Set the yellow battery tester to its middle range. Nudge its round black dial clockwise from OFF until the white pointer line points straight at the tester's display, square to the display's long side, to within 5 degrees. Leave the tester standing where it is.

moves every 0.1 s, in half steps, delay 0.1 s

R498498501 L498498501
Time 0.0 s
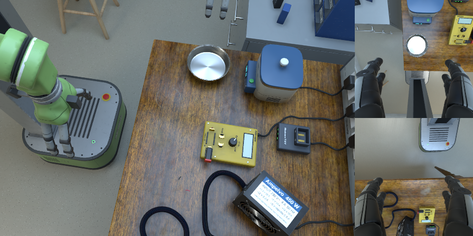C566 R443657318500600500515500599126t518426647i518574647m482574647r482426647e382618358 L531639404500600500485500401126t518574647i518426647m482426647r482574647e460591431

R508500502499500498500t500506500i500494500m500494500r500506500
R524500505499500494500t500512500i500489500m500489500r500511500e512504493
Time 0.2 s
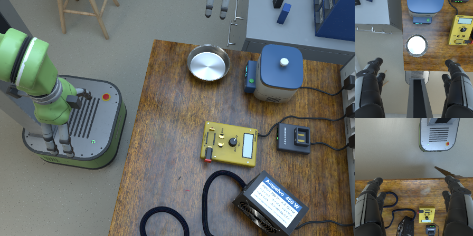C566 R444657318500600500515500599126t518427647i518572647m482572647r482428647e382618358 L531639404500600500485500401126t518574647i518426647m482426647r482574647e460591431

R548502506498502489500i500489500m500489500r500511500e517506490
R572502508495504484500t500509499i500489499m500489499r500511499
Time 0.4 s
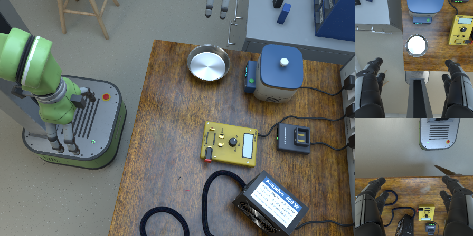C566 R449657318504600499516500599111t518437647i518564647m482564647r482436647e384619357 L531639404500600500485500401126t518574647i518426647m482426647r482574647e460591431

R591504508495504480500t500506500i500489500m500489500r500511500
R604506510496504477500t500505500i500489500m500489500r500511500
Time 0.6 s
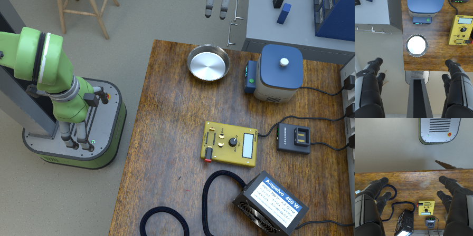C566 R456658319508600497517501599103t518440647i518559647m482559647r482441647e386620356 L531639404500600500485500401126t518574647i518426647m482426647r482574647e460591431

R608508510496504477500t500506500i500488500m500488500r500512500
R609508512495504475500t500507500i500489500m500489500r500511500
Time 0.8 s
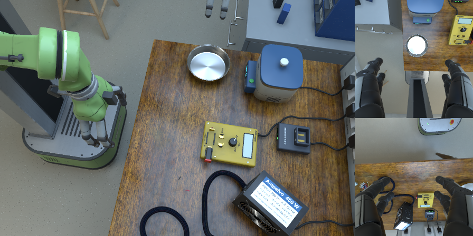C566 R471659320517598495519501598091t518444647i518551647m482551647r482449647e394624352 L531639404500600500485500401126t518574647i518426647m482426647r482574647e460591431

R608508513494504474500t500508500i500489500m500489500r500511500
R607510511494504474500t500508500i500488500m500488500r500512500
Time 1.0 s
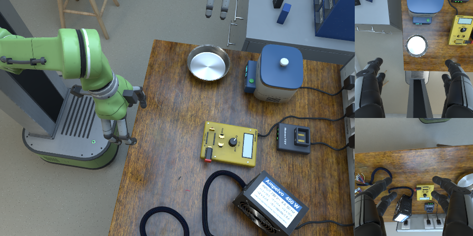C566 R483660321526596493520502598080t518449647i518544647m482544647r482456647e399626351 L531639404500600500485500401126t518574647i518426647m482426647r482574647e460591431

R607514511495504475500t500508500i500488500m500488500r500512500
R608516513496504474500t500509500i500490500m500490500r500510500
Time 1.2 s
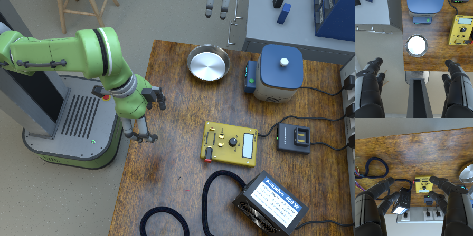C566 R492661322531595491521502598071t518452647i518539647m482539647r482461647e401627350 L531639404500600500485500401126t518574647i518426647m482426647r482574647e460591431

R607518511495504473500t500509500i500495500m500495500r500505500
R607520511494504474500t500511500i500497500m500497500r500503500
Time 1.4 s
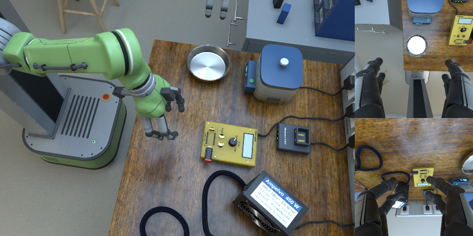C566 R504663323539591489523501597059t518458647i518533647m482533647r482467647e407627350 L531639404500600500485500401126t518574647i518426647m482426647r482574647e460591431

R607524511494504474500t500503500i500493499m500493499r500507499 L497498502
R605526512494504474500t500514498i500477494m500477494r500523494
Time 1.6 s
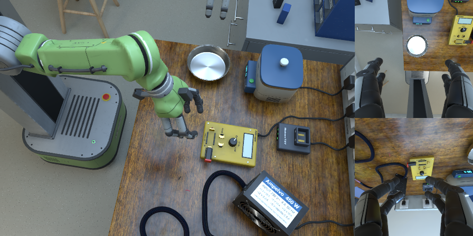C566 R516666324546588487525502597052t518464647i518532647m482532647r482468647e412627349 L531639404500600500485500401126t518574647i518426647m482426647r482574647e460591431

R602530511495504475500t500504500i500500499m500500499r500500499
R602534511495504475500t500511498i500492498m500492498r500508498
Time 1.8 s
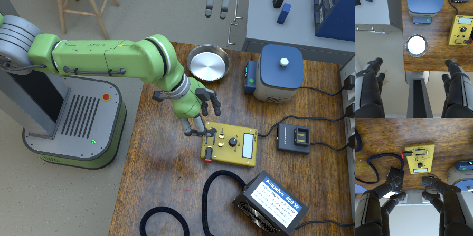C566 R528669325553583484526502596035t518469646i518520644m482520644r482480644e417627349 L531639404500600500485500401126t518574647i518426647m482426647r482574647e460591431

R597538510495504475500t500498501i500512503m500512503r500488503
R588540508495504475500
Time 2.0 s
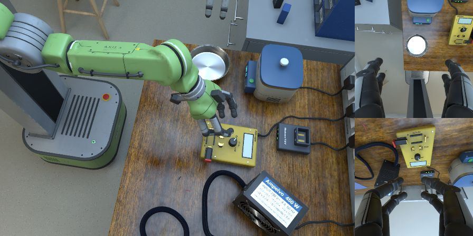C566 R542674326561577481528501596033t518473646i518522645m482522645r482478645e427624350 L531639404500600500485500401126t518574647i518426647m482426647r482574647e460591431

R570534507495504480500
R546524507496502486500t500498500
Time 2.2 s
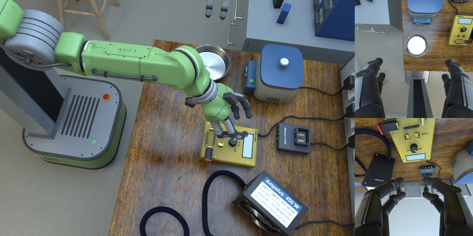C566 R550678326566572479530500595044t518470647i518529647m482529647r482471647e432621350 L531639404500600500485500401126t518574647i518426647m482426647r482574647e460591431

R522512506
R505504501500500496500
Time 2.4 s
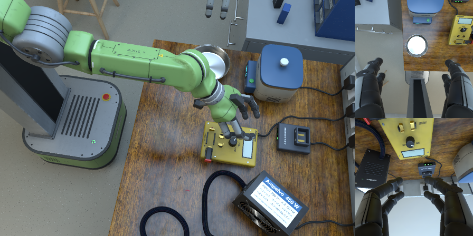C566 R554680327568570478530500595045t518469647i518530647m482530647r482470647e435620350 L531639404500600500485500401126t518574647i518426647m482426647r482574647e460591431

hold
hold
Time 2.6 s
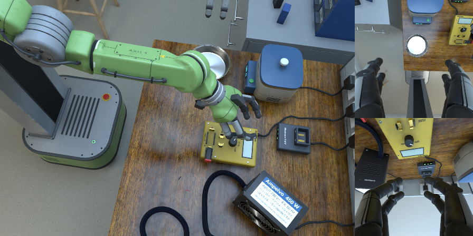C566 R554680327569570478530500595045t518469646i518530647m482530647r482469647e435620350 L531639404500600500485500401126t518574647i518426647m482426647r482574647e460591431

hold
hold
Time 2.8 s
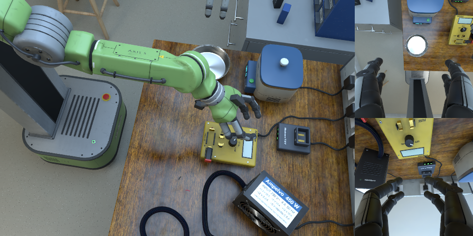C566 R554680327569569478530500595045t518469646i518531647m482530647r482469647e435620350 L531639404500600500485500401126t518574647i518426647m482426647r482574647e460591431

hold
R497496502
hold
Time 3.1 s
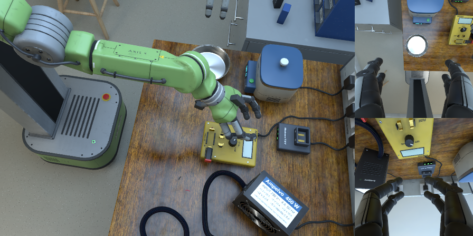C566 R554680327569569478530500595045t518469646i518531647m482531647r482469647e435620350 L531639404500600500485500401126t518574647i518426647m482426647r482574647e460591431

hold
hold
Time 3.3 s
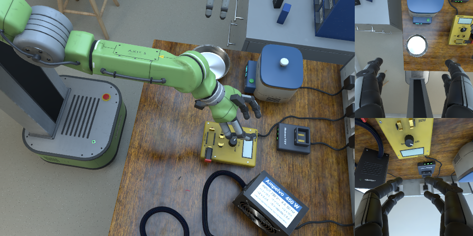C566 R554680327569569478530500595045t518469646i518531647m482531647r482469647e435620350 L531639404500600500485500401126t518574647i518426647m482426647r482574647e460591431

hold
R497502499 L497504502
R498516501e506512499 L497518502e504516500
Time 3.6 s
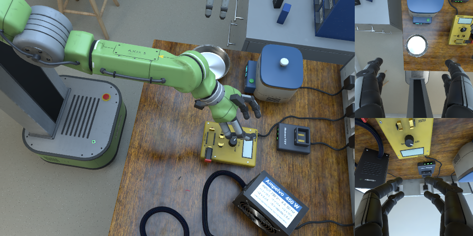C566 R553680327569569478530500595045t518469646i518531647m482531647r482469647e435620350 L531639404500600500485500401126t518574647i518426647m482426647r482574647e460591431

R498534501e506532499 L497534502e504534500
R498548501e506544499 L498548501e504546500
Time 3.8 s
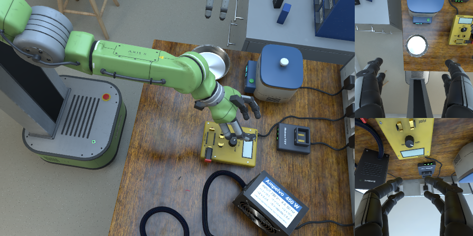C566 R554681327569569478530500595045t518469646i518531647m482531647r482469647e435621350 L531641404500600500485500401126t518574647i518426647m482426647r482574647e460593431

R498550501e506542499 L498552501e504548500
R498548501e506540499 L498550501e503548501
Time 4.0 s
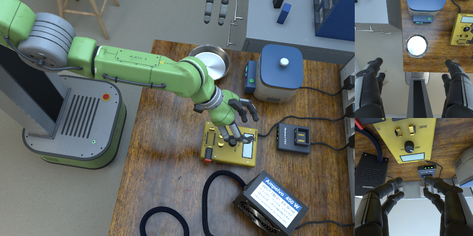C566 R554687327569569478530500595045t518469646i518531647m482531647r482469647e435626350 L531646404500600500485500401126t518574647i518426647m482426647r482574647e460598431

R497544502e504540500 L497544502e503544501
R496534500e502542499 L497532502e504538500
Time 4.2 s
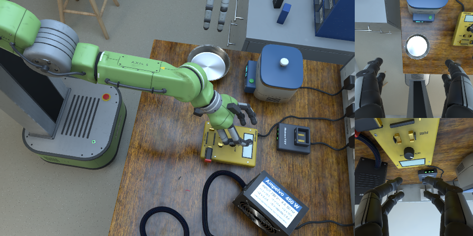C566 R554694327569569478530500595045t518469646i518531647m482531647r482469647e435633350 L531653404500600500485500401126t518574647i518426647m482426647r482574647e460606431

R496516500e502530499 L497516502e504522500
hold
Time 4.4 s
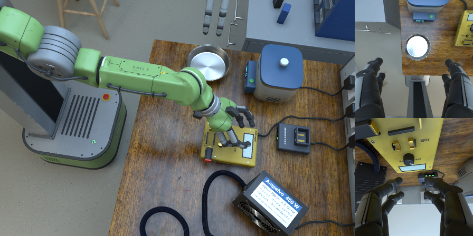C566 R554697327569569478530500595045t518469646i518531647m482531647r482469647e435636350 L531656404500600500485500401126t518574647i518426647m482426647r482574647e460608431

hold
hold
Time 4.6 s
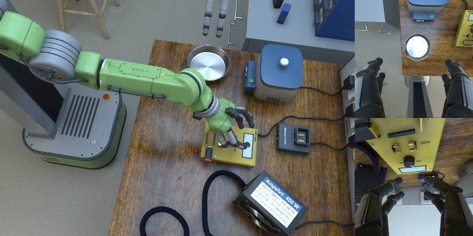C566 R554697327569569478530500595045t518469646i518531647m482531647r482469647e435637350 L531656404500600500485500401126t518574647i518426647m482426647r482574647e460609431

hold
R497506502
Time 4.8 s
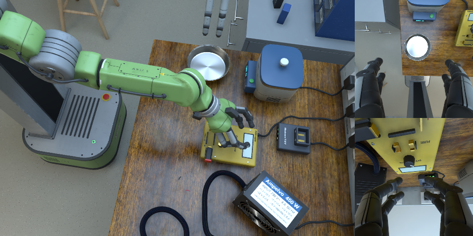C566 R553697327569569478530500595045t518469646i518531647m482531647r482469647e435637350 L531656404500600500485500401126t518574647i518426647m482426647r482574647e460609431

R495514503
R495520503
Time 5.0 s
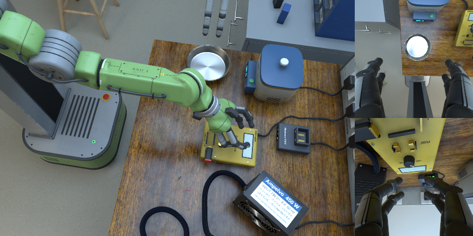C566 R553698327569569478530500595045t518469646i518531647m482531647r482469647e435637350 L531656404500600500485500401126t518574647i518426647m482426647r482574647e460609431

R494522501
R494522501
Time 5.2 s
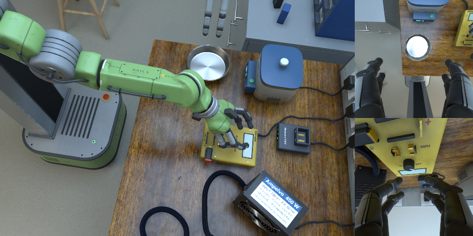C566 R553700327569569478530500595045t518469646i518531647m482531647r482469647e435637350 L531656404500600500485500401126t518574647i518426647m482426647r482574647e460609431

R497516502
R501512509
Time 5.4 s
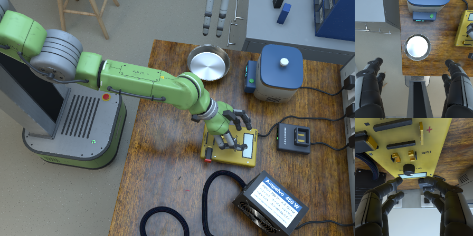C566 R553702327569569478530500595045t518469646i518531647m482531647r482469647e436637350 L531656404500600500485500401126t518574647i518426647m482426647r482574647e460609431

R502508515
R502506515
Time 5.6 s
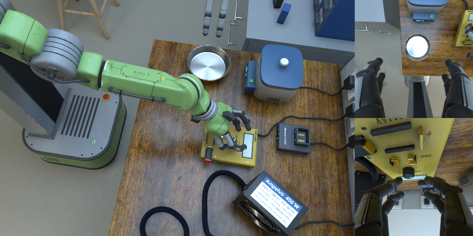C566 R553704328569569478530500595045t518469646i518531647m482531647r482469647e436637350 L531656404500600500485500401126t518574647i518426647m482426647r482574647e460609431

R500504512
R495504508
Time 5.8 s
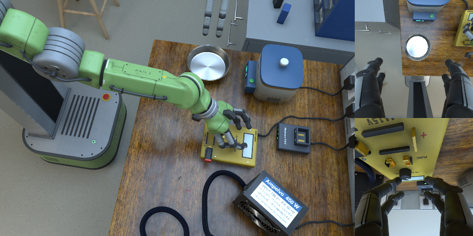C566 R554705329569569478530500595049t518466647i518531647m482531647r482469647e438636351 L531656404500600500485500401126t518574647i518426647m482426647r482574647e460609431

R491504505t500505500 L498500501
R490504503
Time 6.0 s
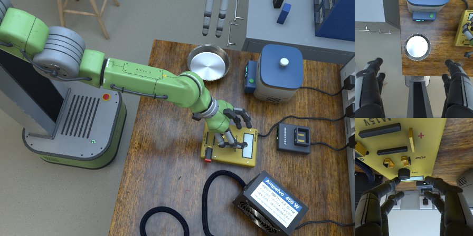C566 R554705329569569478530500595050t518465647i518531647m482531647r482469647e437636351 L531656404500600500485500401126t518574647i518426647m482426647r482574647e460609431

R489504504t501507500
R485504506t501507499
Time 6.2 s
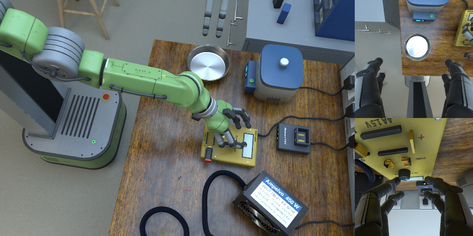C566 R553705329569569478530500595050t518465647i518531647m482531647r482469647e437637351 L531657404500600500485500401126t518574647i518426647m482426647r482574647e460609431

R485504506t501508499
R486504508t501509499
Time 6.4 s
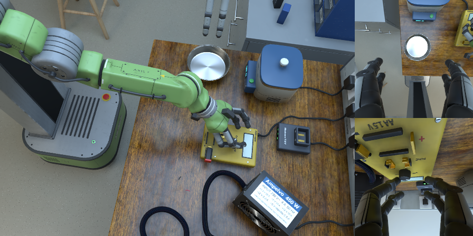C566 R553705329569569478530500595049t518465647i518531647m482531647r482469647e436637351 L531657404500600500485500401126t518574647i518426647m482426647r482574647e460609431

R491502508t501509499
R492500502t501510498
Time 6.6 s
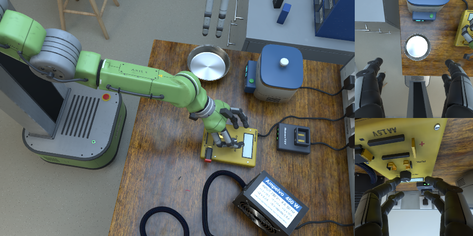C566 R551705330569569478530501595049t518466647i518531647m482531647r482469647e434638351 L531656404500600500485500401126t518574647i518426647m482426647r482574647e460609431

R495498496
R496494489t500509498
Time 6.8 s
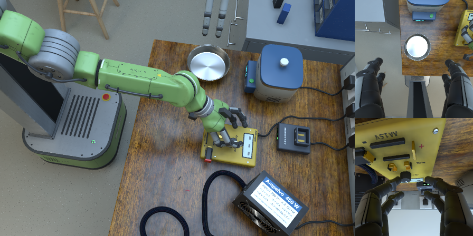C566 R550705330569569478530501595047t519468647i518531647m482531647r482469647e434639351 L531657404500600500485500401126t518574647i518426647m482426647r482574647e460609431

R495490487
R495492491
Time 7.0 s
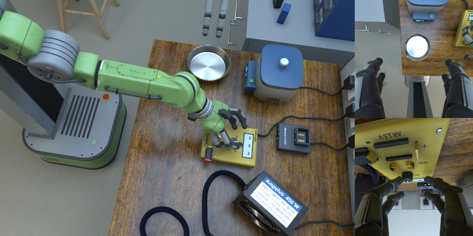C566 R550705329568570478530500595043t519472646i518531647m482531647r482469647e433639351 L531657404500600500485500401126t518574647i518426647m482426647r482574647e460609431

Rt500499500
Rt500494501
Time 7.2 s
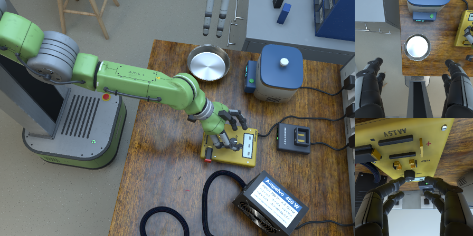C566 R550704328569570478530500595039t519476645i518531647m482531647r482469647e433639350 L531657404500600500485500401126t518574647i518426647m482426647r482574647e460609431

Rt500493501 L497498502
hold
